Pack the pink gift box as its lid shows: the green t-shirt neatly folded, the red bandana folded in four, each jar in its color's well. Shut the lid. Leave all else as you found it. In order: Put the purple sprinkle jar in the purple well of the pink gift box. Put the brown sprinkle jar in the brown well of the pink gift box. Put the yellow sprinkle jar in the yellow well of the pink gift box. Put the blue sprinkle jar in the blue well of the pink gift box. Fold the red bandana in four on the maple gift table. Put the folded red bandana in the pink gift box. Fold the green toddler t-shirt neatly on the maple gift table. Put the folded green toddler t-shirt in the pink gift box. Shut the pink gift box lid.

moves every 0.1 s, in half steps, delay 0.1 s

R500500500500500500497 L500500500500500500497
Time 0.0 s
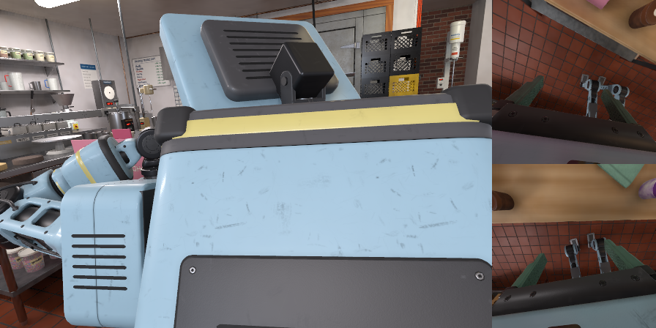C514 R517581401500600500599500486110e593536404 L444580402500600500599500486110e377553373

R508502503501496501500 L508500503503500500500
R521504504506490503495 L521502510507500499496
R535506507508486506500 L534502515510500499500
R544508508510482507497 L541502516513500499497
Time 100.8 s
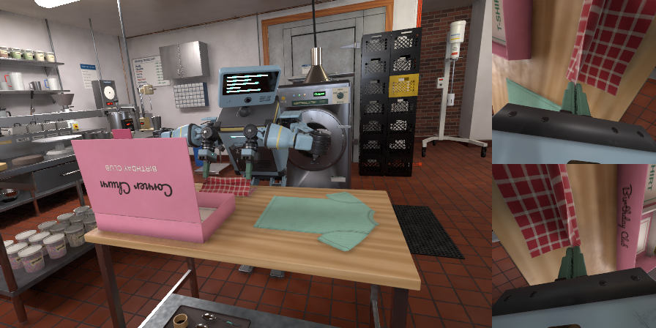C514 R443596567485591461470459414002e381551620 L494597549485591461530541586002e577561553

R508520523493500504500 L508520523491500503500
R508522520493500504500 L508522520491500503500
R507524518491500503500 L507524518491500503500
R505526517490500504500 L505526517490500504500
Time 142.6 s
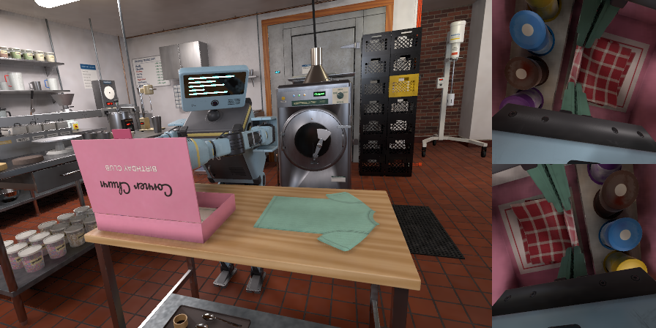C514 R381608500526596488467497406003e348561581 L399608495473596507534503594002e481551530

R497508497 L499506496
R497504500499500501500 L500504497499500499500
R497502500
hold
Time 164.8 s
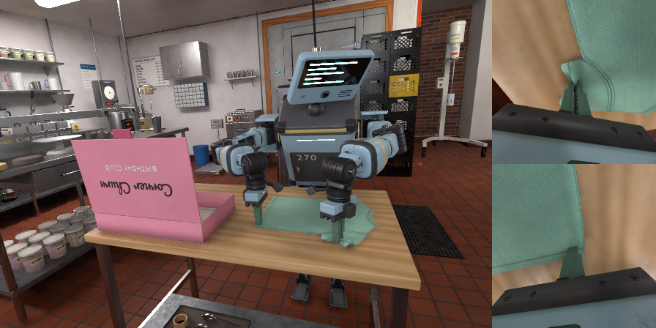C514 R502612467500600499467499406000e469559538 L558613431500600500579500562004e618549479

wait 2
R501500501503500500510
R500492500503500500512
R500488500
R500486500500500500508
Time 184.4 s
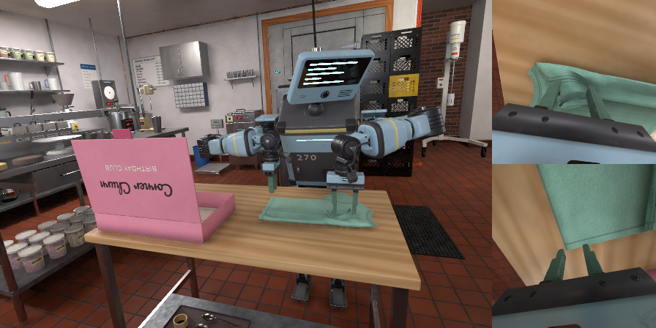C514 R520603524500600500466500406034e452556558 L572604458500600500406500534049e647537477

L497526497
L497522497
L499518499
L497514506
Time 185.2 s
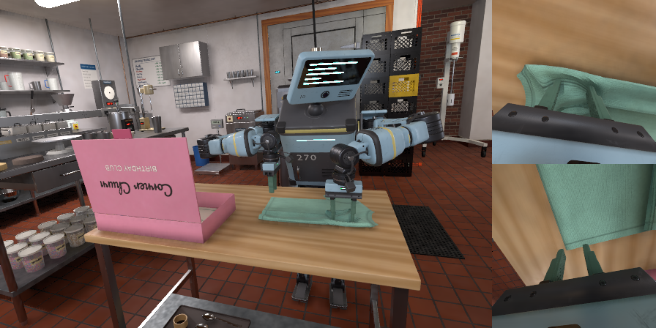C514 R520603524500600500466500406034e452556558 L571610462500600500406500534049e646539477

L494500525e494496500
L495502527
L494500525
L494500528
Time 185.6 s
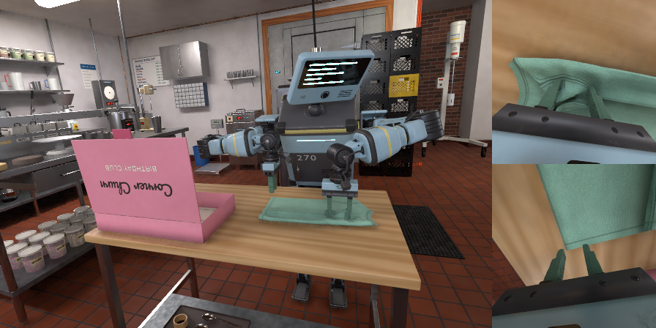C514 R520603524500600500466500406034e452556558 L570611467500600500406500534049e645538477

L494500528
L494500525
L495500524
L496500518
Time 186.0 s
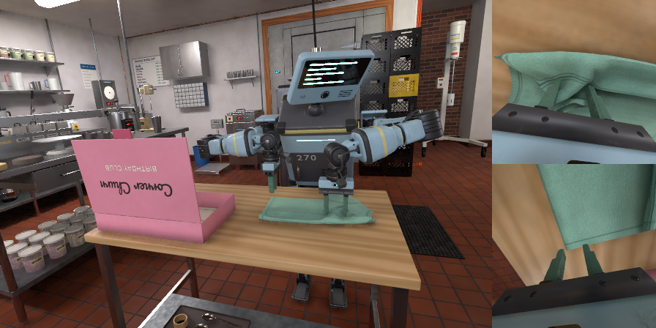C514 R520603524500600500466500406034e452556558 L569611472500600500406500534049e645538477

L497502514
L497502508
hold
hold
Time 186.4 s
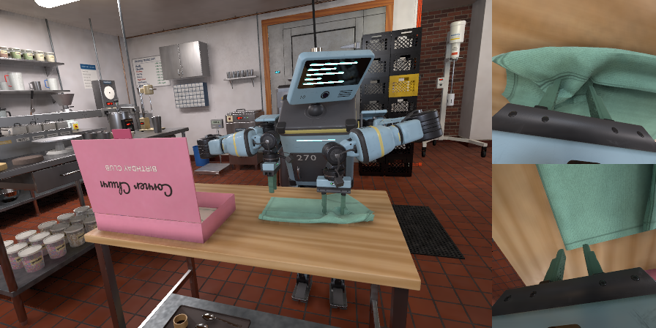C514 R520603524500600500466500406034e452556558 L568611475500600500406500534049e644538477

hold
L500498500503500506500
L501494499506500514500
L501494499507500521500
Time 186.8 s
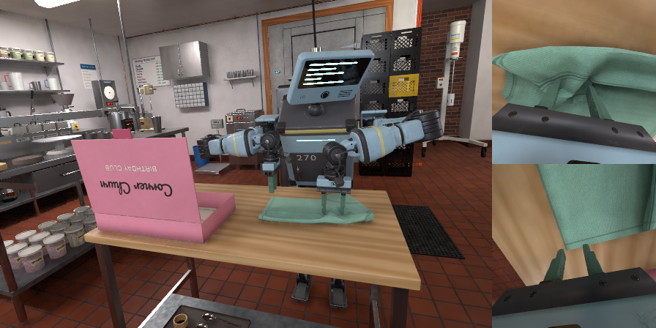C514 R520603524500600500466500406034e452556558 L568610475495600502406494534049e647539477

L501496501507500521500
L500496500507500518500
L501496499506500514500e525506503
L501498496
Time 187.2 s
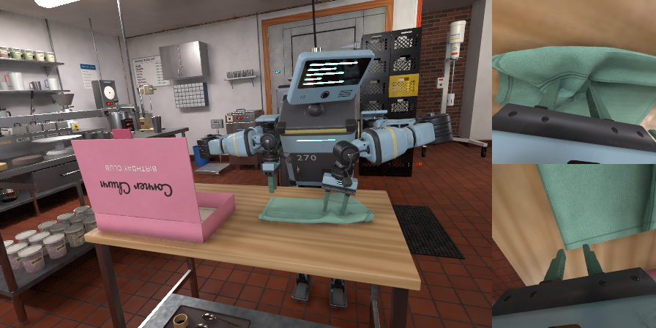C514 R520603524500600500466500406034e452556558 L569609475481598507408479533049e655542478

L501500493
L502500487
L503500483
L504500479
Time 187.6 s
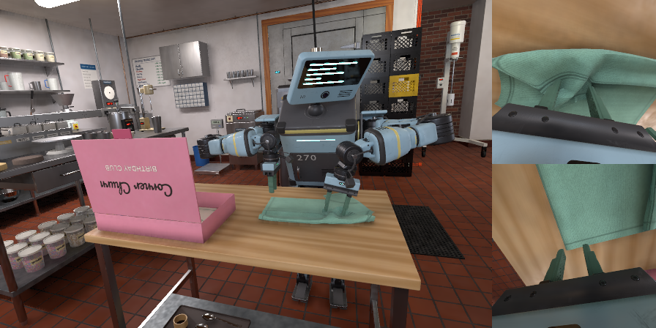C514 R520603524500600500466500406034e452556558 L569609472480598507408479533049e656542478

L506500475
L506500475
L506500475
L505500476
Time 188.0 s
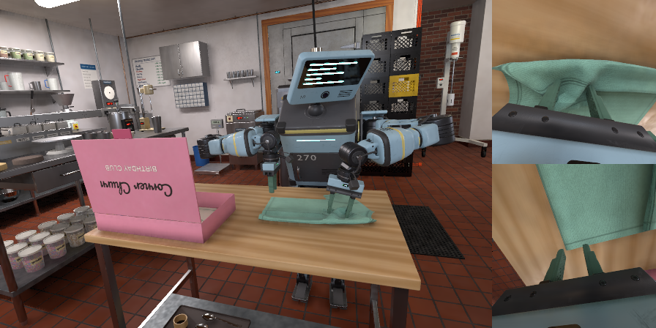C514 R520603524500600500466500406034e452556558 L570609467481598507408479533049e656543478

L504500479
L503500483
L503500486
L501500493
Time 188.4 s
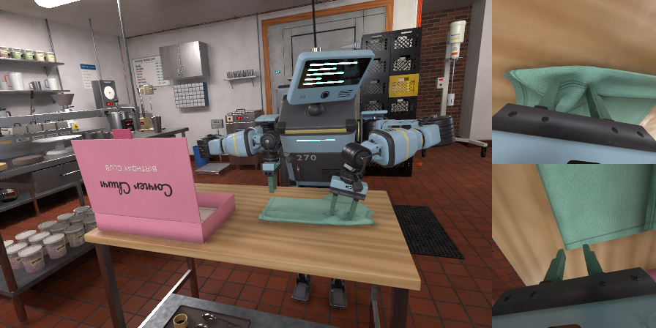C514 R520603524500600500466500406034e452556558 L571609463481598507408479533049e656544478

hold
hold
L500500494
L502500490
L503500486
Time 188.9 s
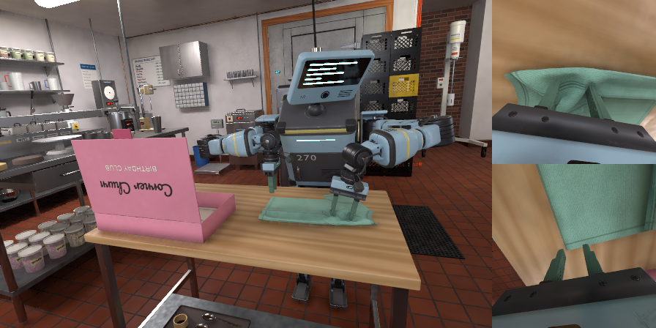C514 R520603524500600500466500406034e452556558 L571609462481598507408479533049e656544478

L504500484
L504500482
L503500480e497496500
L503500483
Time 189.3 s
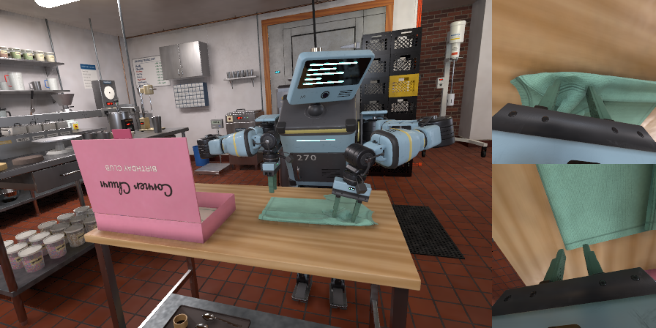C514 R520603524500600500466500406034e452556558 L572609458481598507408479533049e656544477

L503500483
L504502487
L502502490
L501500493
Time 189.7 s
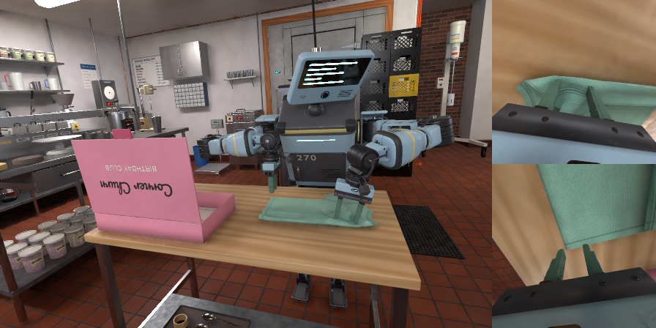C514 R520603524500600500466500406034e452556558 L572609455481598507408479533049e655544477

hold
hold
hold
L500500497
L501500493
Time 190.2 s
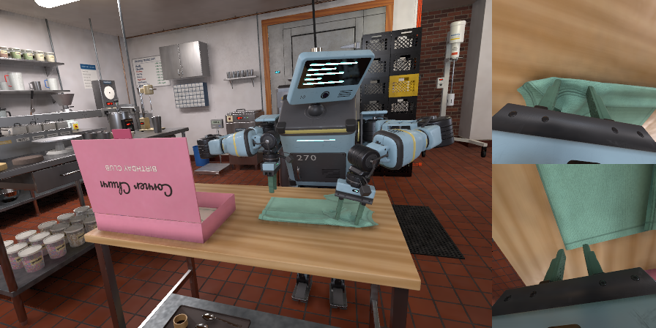C514 R520603524500600500466500406034e452556558 L573609455481598507408479533049e655544477

L502500490
L502500490
L500500494
hold
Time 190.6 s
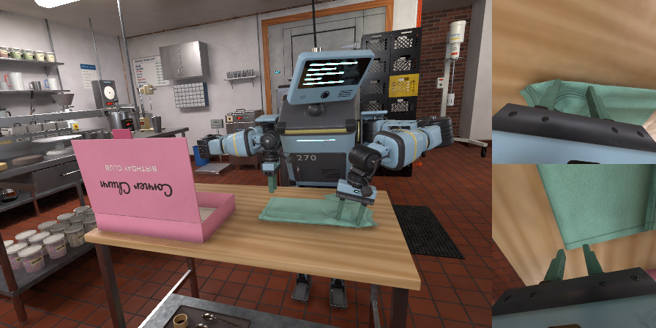C514 R520603524500600500466500406034e452556558 L573609453481598507408479533049e655544477

hold
L501490499
L501478499500500497500
L503468500499500496500
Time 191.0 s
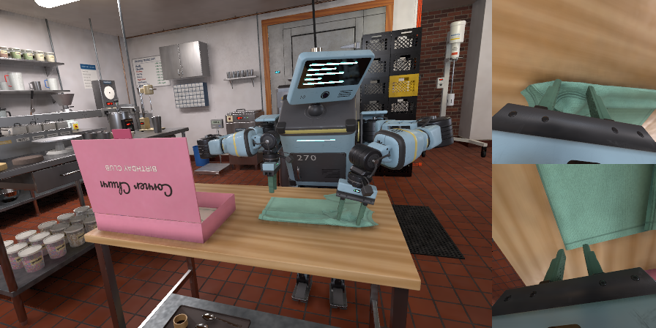C514 R520603524500600500466500406034e452556558 L573607452481598507408480533049e655543477

L503468503497500494497
L504468513497506494500
L505470526497512494500e500476503
L509472544494518494500e511472506
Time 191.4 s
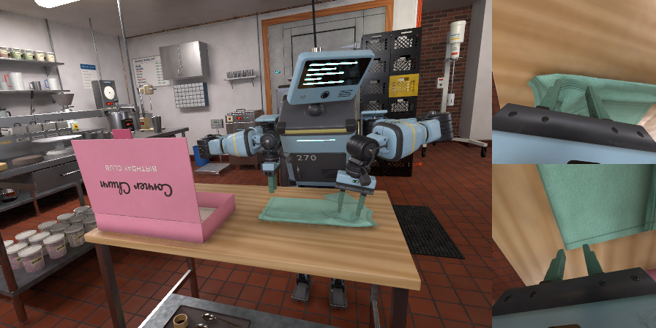C514 R520603524500600500466500406034e452556558 L574600455486599506408485537046e655539478

L512474561493524493496e517470509
L512478569494528494500
L512486572496530493500
L513494571496530493500
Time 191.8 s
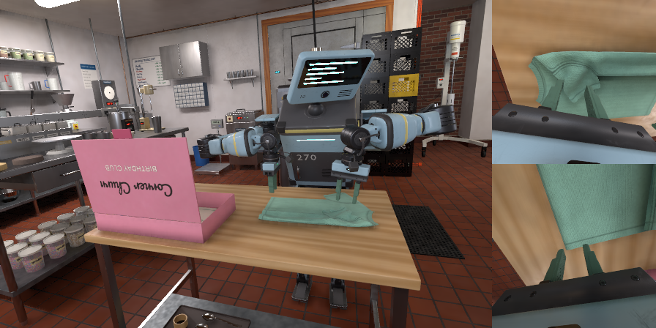C514 R520603524500600500466500406034e452556558 L577596469491600503417491555042e658534479

L511498571496528493497
L509500575496530493500e497486503
L509500578496532493500e491484503
L510502579499532493500e490488501
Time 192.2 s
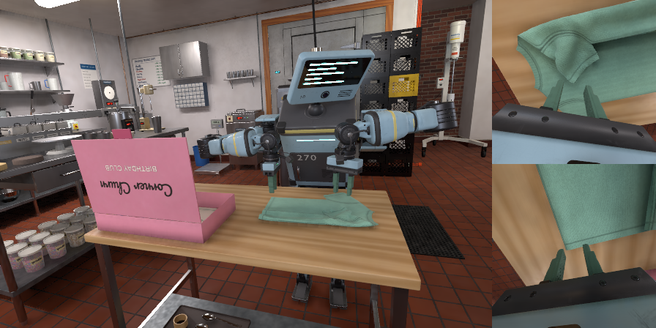C514 R520603524500600500466500406034e452556558 L579595486497600501432497573039e658531480

L510500579500532494497e484488501
L509500578499532496500
L509502572499530499500
L512510569500530497500
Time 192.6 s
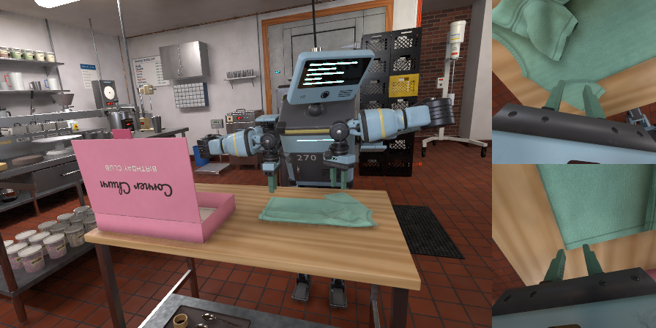C514 R520603524500600500466500406034e452556558 L581596502500600500451500587036e655529480

L511518568501528499500
L511530565500526500500e476506495
L512536561500526500500e475510494
L509534552500522500500e472512494
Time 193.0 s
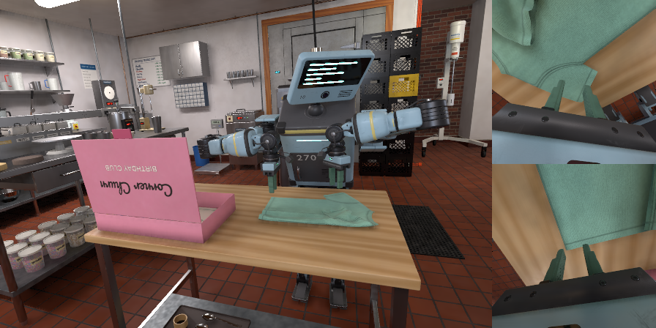C514 R520603524500600500466500406034e452556558 L584602518500600500472500596036e650531479

L507528538500516500500e477514494
L504516521503508500500e487510498
Le500502500
Re499494501 L500500500500500500500
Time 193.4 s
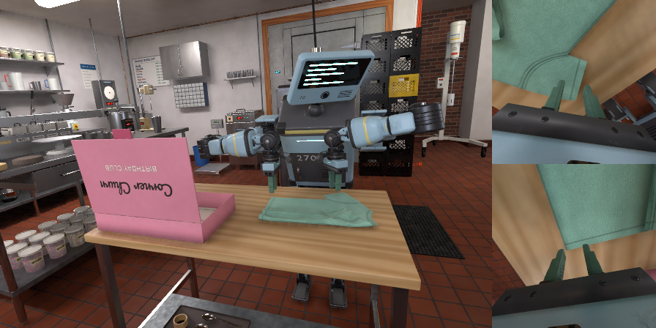C514 R520603524500600500466500406034e452557558 L585605522500600500477500597036e647532478

hold
L500500500
hold
hold
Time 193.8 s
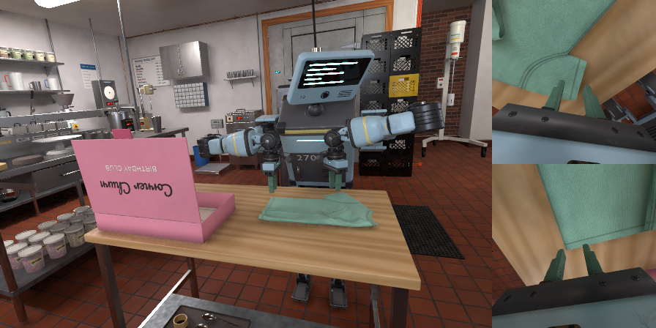C514 R520603524500600500466500406034e452556558 L585605522500600500477500597036e647532479

R500514500 L513508499
R500526500 L523518497500498500500
R500532500 L525524497
R500532500 L523524497500498500500
